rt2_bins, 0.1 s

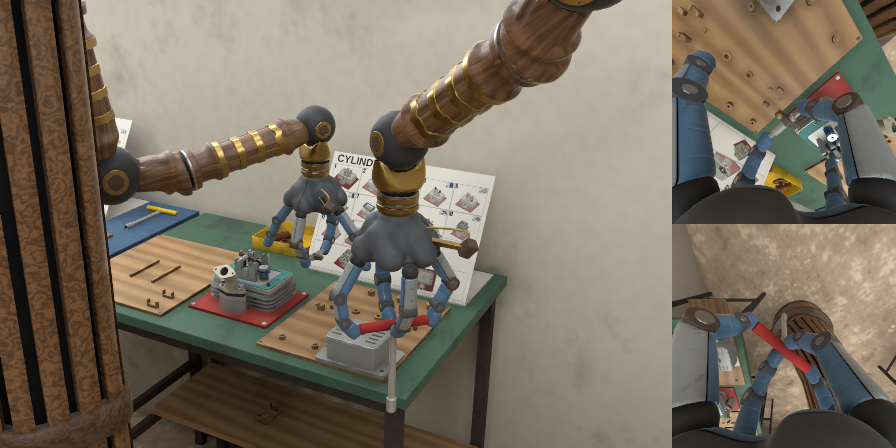R 314 -353 238, 0 0 -100, -91 42 0, 103, tips 0 -61 178, 14 0 178, 0 61 178, -13 0 178. L 549 117 131, 0 2 -100, -94 -33 -1, 58, tips 0 39 178, 121 0 174, 0 -38 179, -122 0 175. Base. Camera -441 -1088 807, 61 70 -36, 75 -66 0

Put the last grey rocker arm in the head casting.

0 128 128 128 128 128 128 140 128 128 128 128 128 128 128 128 128 128 128 128 119 146 132 127 128 129 199 128 128 128 128 128 128 128 128 128 128 128 128 128 128 128
